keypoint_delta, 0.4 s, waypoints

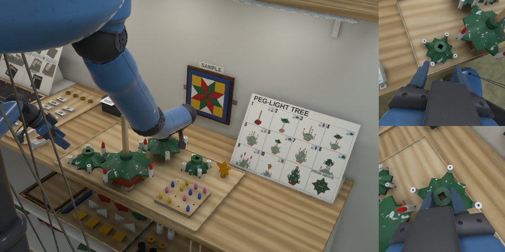R -67 883 1382, -38 75 55, 82 0 57, 42. L -435 848 1265, 52 81 28, 47 0 -88, 62. Base. Camera 989, 2 52 85, 100 -4 0

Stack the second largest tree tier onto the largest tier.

R515405506507500505491500494 L500500500 B500500500
